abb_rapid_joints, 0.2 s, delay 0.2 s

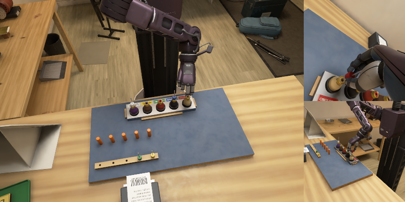R joints 115 7 -122 115 67 -75 128, 461 33 128, 2 -1 -100, 97 -25 2, 8, tips 13 29 105, 20 51 105, 6 49 105, -8 35 48, -18 34 43. Torso joints 681. Base. Camera 914 -144 719, -59 4 -81, 15 99 -6
MoveAbsJ [114.6,6.6,-121.8,114.8,66.6,-74.7,127.5], vmax, fine, tool0;
g_MoveTo 8.1;
Set_thumb [12.9,29.2,104.7];
Set_index [20.0,50.7,105.1];
Set_middle [5.6,49.0,105.4];
Set_ring [-8.1,35.3,47.5];
Set_little [-18.2,34.4,43.3];
Set_torso [681.5];
Set_base [0.0,0.0,0.0];

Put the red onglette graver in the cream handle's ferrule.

MoveAbsJ [112.7,6.2,-122.9,114.4,64.4,-74.6,128.7], vmax, fine, tool0;
g_MoveTo 0.0;
Set_thumb [13.8,38.8,101.9];
Set_index [19.5,46.1,103.3];
Set_middle [4.6,44.3,103.6];
Set_ring [-8.2,34.6,48.1];
Set_little [-17.9,34.4,43.4];
Set_base [0.0,-0.1,0.0];
